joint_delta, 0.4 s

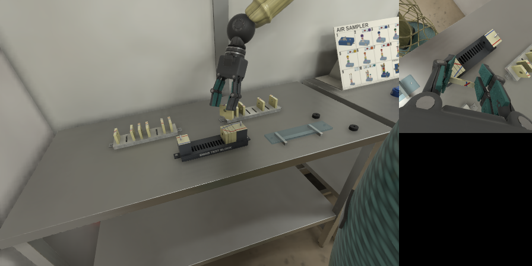R joints 155 44 13 124 -27 -41 105, 581 -234 151, -2 48 -88, 100 3 0, 51. Torso joints 604. Base. Camera 232 259 457, 57 -59 -57, -76 -64 -10

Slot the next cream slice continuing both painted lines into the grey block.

R540361446593564762781490 B500500500
